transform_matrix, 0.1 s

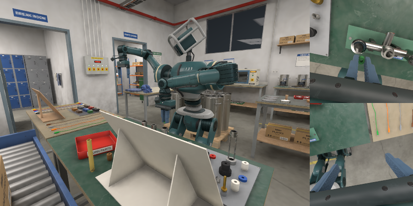R 285 -437 363, 0 0 -100, 0 -100 0, 110. L 374 74 126, 0 0 -100, 0 -100 0, 15. Base. Camera 984 591 395, -70 -68 -20, -70 72 -2
right matrix: 1.000 0.000 0.000 0.285 0.000 -1.000 -0.001 -0.437 0.000 0.001 -1.000 0.363; gripper: 0.110
left matrix: 1.000 0.001 -0.003 0.374 0.001 -1.000 0.001 0.074 -0.003 -0.001 -1.000 0.126; gripper: 0.015
base: 0.000 0.000 0.000

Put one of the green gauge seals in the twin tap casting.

right matrix: 1.000 0.000 0.000 0.285 0.000 -1.000 0.000 -0.437 0.000 0.000 -1.000 0.363
left matrix: 1.000 0.000 0.001 0.386 0.000 -1.000 -0.004 0.030 0.001 0.004 -1.000 0.127; gripper: 0.012
